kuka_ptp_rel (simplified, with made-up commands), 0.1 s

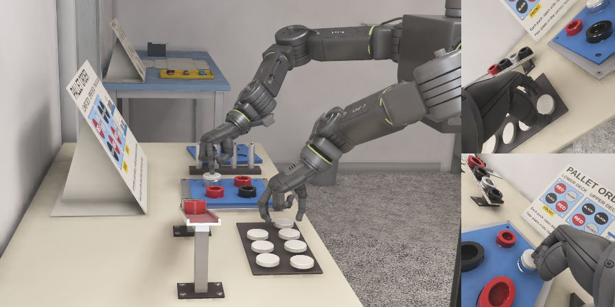R joints 86 37 -110 102 29 -38 86, 576 -52 50, 15 24 -96, 93 30 22, 0, tips 17 37 67, 14 40 105, 5 37 62, -8 34 56, -19 32 50. L joints 96 56 -124 128 32 -62 94, 457 193 30, 0 0 -100, -100 0 0, 49, tips 12 -9 104, 20 -70 106, 5 -70 105, -8 -33 55, -18 -33 50. Torso joints 723. Camera 706 1355 476, -12 -96 -26, -99 11 3

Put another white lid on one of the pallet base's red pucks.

R: PTP_REL {A1 -0.85, A2 -0.42, A3 0.25, A4 -0.75, A5 -0.72, A6 -0.21, A7 0.41}
L: PTP_REL {A1 -0.19, A2 -0.17, A3 0.02, A4 -0.21, A5 -0.06, A6 0.06, A7 0.07}
L: GRIP(45.5)
L: SET_thumb({thumb_x 0.0, thumb_y -2.8, thumb_z 0.0})
L: SET_index({index_x 0.0, index_y 2.0, index_z 0.1})
L: SET_middle({middle_x 0.0, middle_y 3.1, middle_z 0.0})
